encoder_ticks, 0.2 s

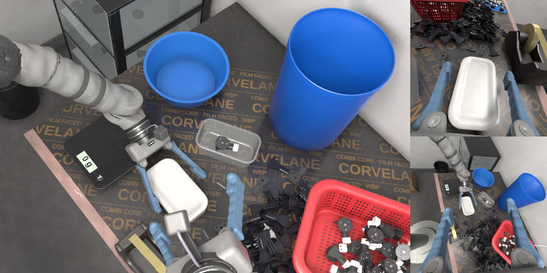R joints 79 50 -41 140 -127 101 -24, 423 -91 461, 52 56 -64, 85 -31 42, 124. L joints 88 22 -146 70 -139 -57 60, 541 42 46, -12 -85 -51, -99 14 0, 124. Camera 235 -207 1145, 37 25 -89, 66 -75 7
2943,2620,1585,3646,602,3192,1774,124,3050,2296,392,2850,472,1399,2730,124

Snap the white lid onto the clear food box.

2943,2620,1585,3646,602,3192,1774,124,3021,2287,396,2820,475,1392,2724,124
